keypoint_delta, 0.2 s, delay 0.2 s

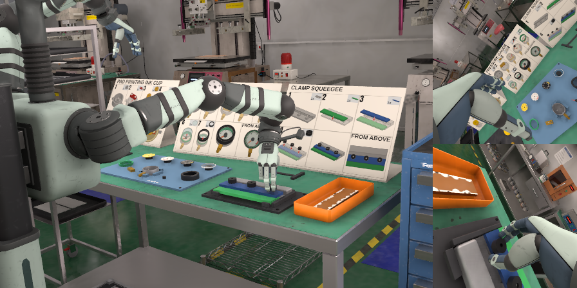R 128 448 1319, 0 100 -1, -27 0 -96, 34, tips 12 16 104, 20 62 105, 5 63 105, -9 34 55. L -289 80 1609, 0 100 0, -64 0 -77, 81, tips 13 10 103, 18 -89 104, 3 -89 105, -11 -90 102. Base. Camera 1298, -1 24 97, 100 6 0

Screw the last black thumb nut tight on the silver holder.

R501500498498500491503500508t500505500i500495500m500495500r500500500 L501500499500500500500499500 B500500500
